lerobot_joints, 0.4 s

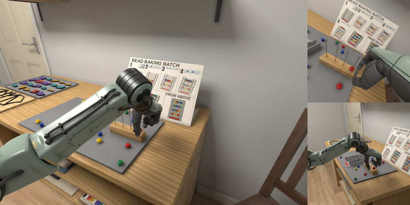R joints 39 11 104 25 -85 -21, 556 -238 847, 4 17 -98, 99 -17 1, 19, tips 19 29 149, 20 83 150, 8 52 89, -14 48 79. Torso joints 636. Base. Camera 90 -430 1208, 85 27 -45, 30 -95 1
{"j1.pos": 38.8, "j2.pos": 10.9, "j3.pos": 104.2, "j4.pos": 25.0, "j5.pos": -84.9, "j6.pos": -21.3, "grip.pos": 17, "thumb_x.pos": 19.5, "thumb_y.pos": 29.4, "thumb_z.pos": 149.1, "index_x.pos": 20.4, "index_y.pos": 83.5, "index_z.pos": 150.2, "middle_x.pos": 7.6, "middle_y.pos": 52.1, "middle_z.pos": 88.7, "ring_x.pos": -13.5, "ring_y.pos": 48.1, "ring_z.pos": 79.4, "t1.pos": 636.3, "forward.pos": 0.0, "left.pos": 0.0, "turn_left.pos": 0.0}

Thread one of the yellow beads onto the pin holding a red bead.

{"j1.pos": 39.9, "j2.pos": 0.4, "j3.pos": 115.8, "j4.pos": 25.5, "j5.pos": -86.5, "j6.pos": -21.7, "grip.pos": 17, "thumb_x.pos": 19.8, "thumb_y.pos": 29.7, "thumb_z.pos": 149.1, "index_x.pos": 20.2, "index_y.pos": 83.4, "index_z.pos": 150.2, "middle_x.pos": 7.8, "middle_y.pos": 52.2, "middle_z.pos": 89.3, "ring_x.pos": -13.5, "ring_y.pos": 48.5, "ring_z.pos": 79.3, "t1.pos": 636.3, "forward.pos": -0.1, "left.pos": 0.0, "turn_left.pos": 0.0}
